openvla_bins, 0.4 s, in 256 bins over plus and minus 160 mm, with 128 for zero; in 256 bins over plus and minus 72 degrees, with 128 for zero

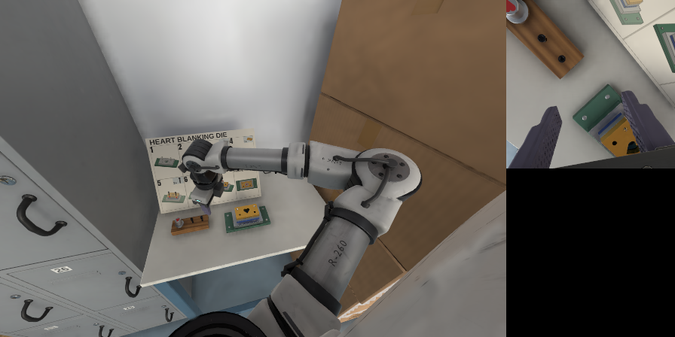R -139 116 575, -5 65 76, 28 -72 64, 61. Base. Camera 575, 0 -78 -63

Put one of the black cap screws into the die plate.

75 151 137 117 88 83 74 128 128 128
